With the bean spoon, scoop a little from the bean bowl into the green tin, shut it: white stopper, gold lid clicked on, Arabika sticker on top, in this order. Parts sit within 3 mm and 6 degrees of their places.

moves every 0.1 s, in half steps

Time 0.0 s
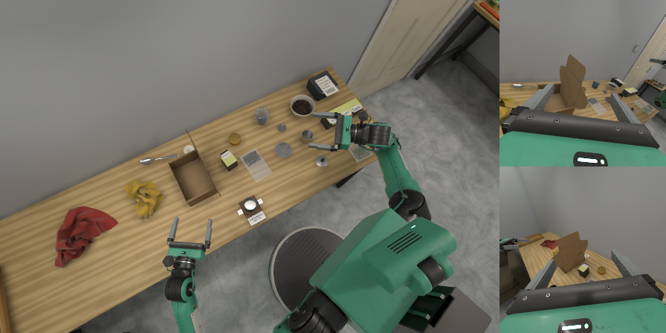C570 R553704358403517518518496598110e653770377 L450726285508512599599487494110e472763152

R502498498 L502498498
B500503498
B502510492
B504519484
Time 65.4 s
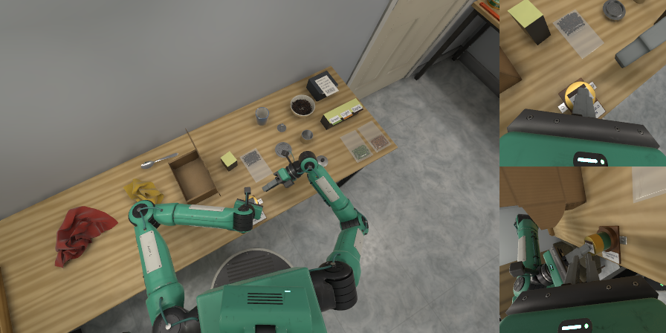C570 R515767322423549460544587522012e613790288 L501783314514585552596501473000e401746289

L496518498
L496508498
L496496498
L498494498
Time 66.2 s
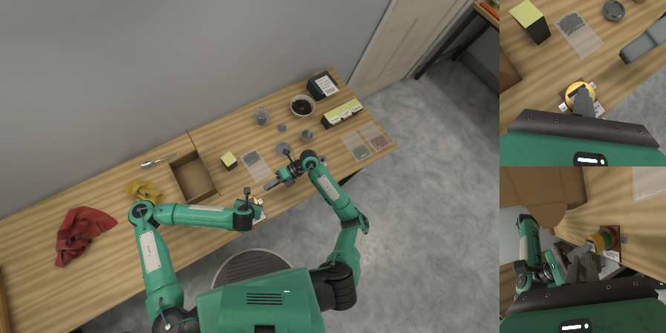C570 R515766322423549460544587522012e614789289 L501782314514585551596500473000e401746289

L498498498
hold
L496498498
hold
hold
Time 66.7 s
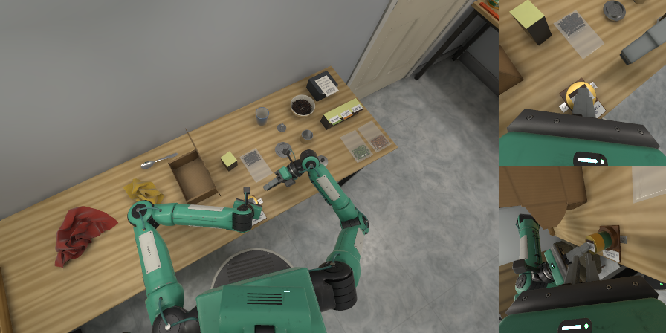C570 R515767322423549460544587522012e614789289 L500782314514585551596500473000e401746289

hold
R502482500502502500540 L498476494500500500540
R508462502502502500540 L497450488500500500540
R512446503500500500539e495482524 L495432480500500500540
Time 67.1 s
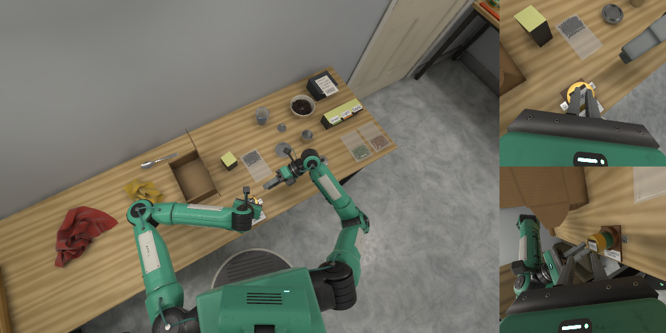C570 R516764323422549461544587522032e614787290 L500778314514585551596500473010e401743290

R514440505e493480528 L491426474500500500539
R512448505 L489424467
R508460502 L488426463
R504478500 L489438467e498456506
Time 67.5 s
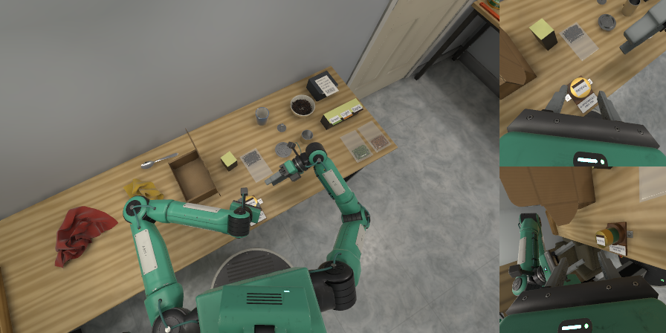C570 R519752324422549461544587522060e614783295 L498761307514585551596500473060e401734291

R500492498 L493456476e494452504
L497476486e494468502
Le494488500
hold
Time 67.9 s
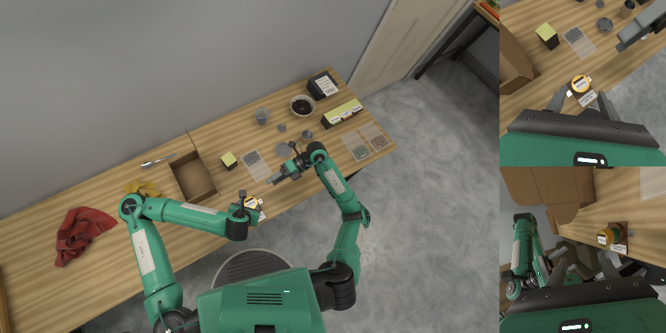C570 R519752324422549461544587522060e614783295 L498755304514585551596500473060e401727292

hold
L498500498
hold
hold
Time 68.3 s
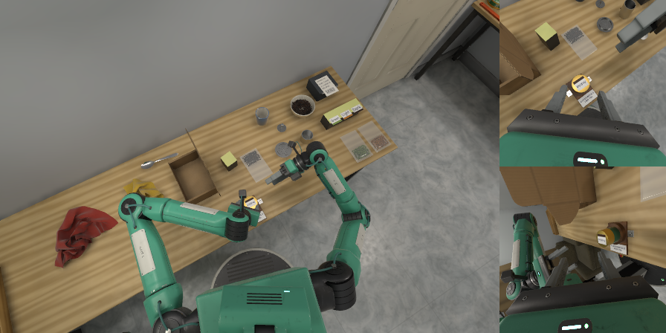C570 R519752324422549461544587522060e614783295 L498755304514585551596500473060e401727292

hold
hold
hold
hold
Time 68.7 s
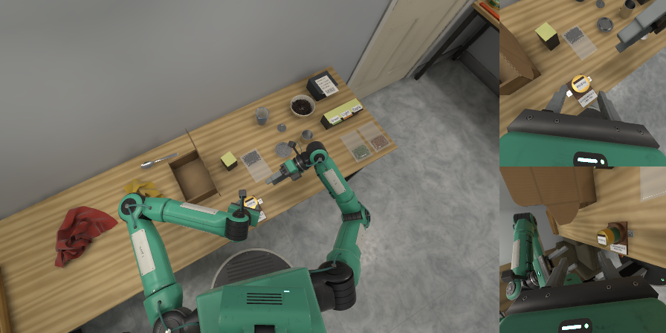C570 R519752324422549461544587522060e614783295 L498755304514585551596500473060e401727292

done
